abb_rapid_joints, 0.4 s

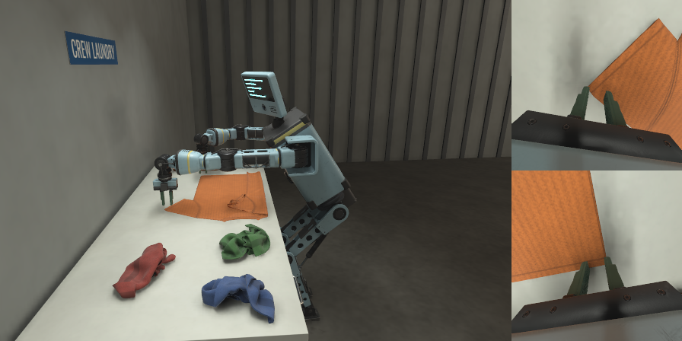R joints 119 43 -87 84 88 -90 -50, 592 -275 838, 1 0 -100, 100 2 1, 28. L joints 121 5 -85 13 85 -89 -82, 720 237 839, 0 0 -100, -100 0 0, 28. Torso joints 328. Base. Camera 349 1853 1489, -4 -95 -29, -100 5 -2
T_ROB_R: MoveAbsJ [119.2,42.9,-87.5,84.4,87.6,-89.7,-49.5], vmax, fine, tool0;
T_ROB_R: g_MoveTo 28.3;
T_ROB_L: MoveAbsJ [120.7,4.9,-85.5,13.2,85.1,-89.2,-81.7], vmax, fine, tool0;
T_ROB_L: g_MoveTo 27.8;
Set_torso [327.5];
Set_base [0.0,0.0,0.0];

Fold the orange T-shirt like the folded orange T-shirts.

T_ROB_R: MoveAbsJ [118.2,43.5,-87.8,85.1,87.0,-88.7,-49.3], vmax, fine, tool0;
T_ROB_L: MoveAbsJ [119.5,10.3,-86.3,24.3,85.6,-88.6,-76.0], vmax, fine, tool0;
